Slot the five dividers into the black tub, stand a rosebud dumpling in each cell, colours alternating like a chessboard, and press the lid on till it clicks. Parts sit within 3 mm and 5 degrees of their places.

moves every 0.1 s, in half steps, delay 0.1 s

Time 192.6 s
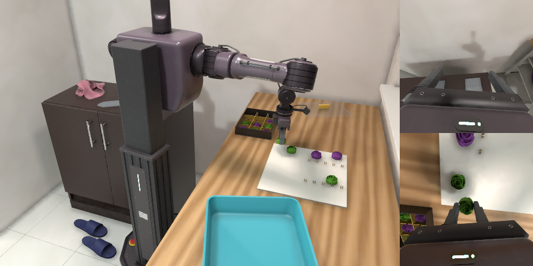C528 R583684569500600500481500402035e575589501 L455648726522566572588518456110e427663618

R480498627500570500500e558524625
R480500627500572500500
R480498625500574500500
R474500622500574502500e519502635
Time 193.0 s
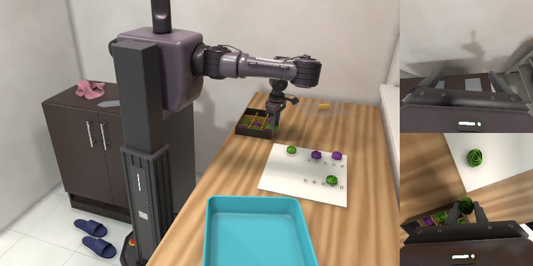C528 R580682596500600500435501424035e586594526 L456648727522566572588518456110e427663618

R474500624500572500500e506478640
R480496625500572498500e493468636
R480498621502572500500e477466630 Le504498498
R481500613502566500500e469480617
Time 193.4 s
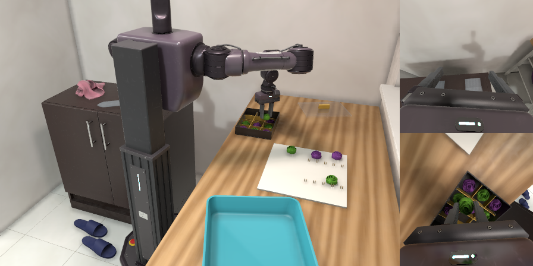C528 R575683624500600499404500471035e587591556 L455648727522566572588518456110e427663618

R485510581500548498500e472504587
R489522545500528498500e480520554
R496516518502512500500e489512523
hold
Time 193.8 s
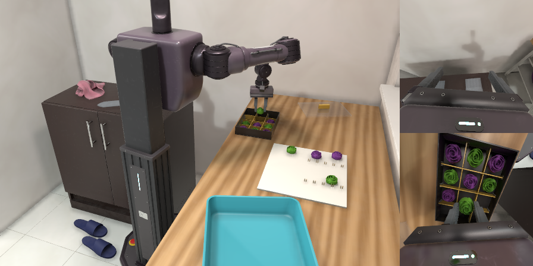C528 R572685642500600499400500507035e581590575 L455648727522566572588518456110e427663618

hold
hold
hold
R498516498
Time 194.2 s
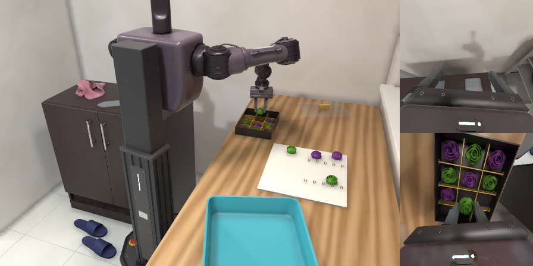C528 R572686643500600500401500510035e581590575 L455648727522566572588518456110e427663618

R500530498
R500532498
R500526500
R498524498
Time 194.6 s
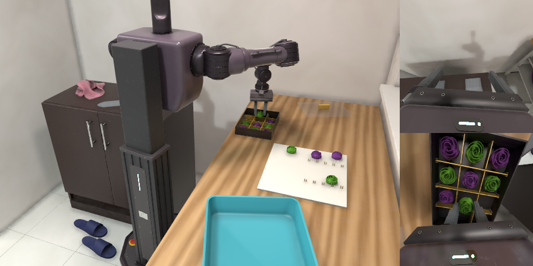C528 R573691644500600500400500510035e581593576 L455648727522566572588518456110e427663618

R498522498
R498512498
R498502500
hold
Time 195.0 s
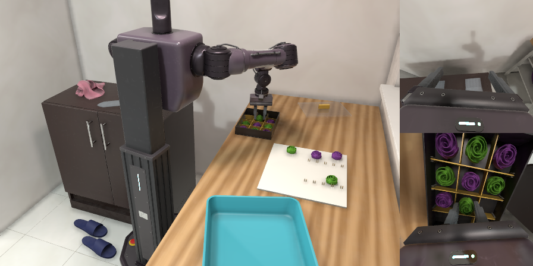C528 R573696643500600500400500510035e580595577 L455648727522566572588518456110e427663618

R498498498
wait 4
R498498498500500500510
hold
hold
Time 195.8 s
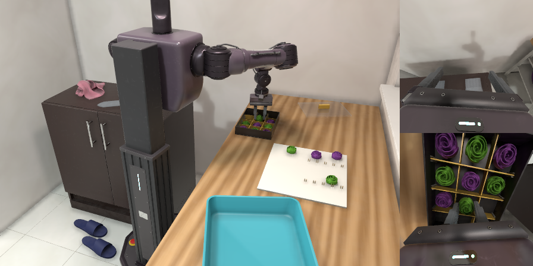C528 R573696644500600500400500510035e580595577 L455648727522566572588518456110e427663618

hold
hold
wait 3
R498468498
R503440492500500500509
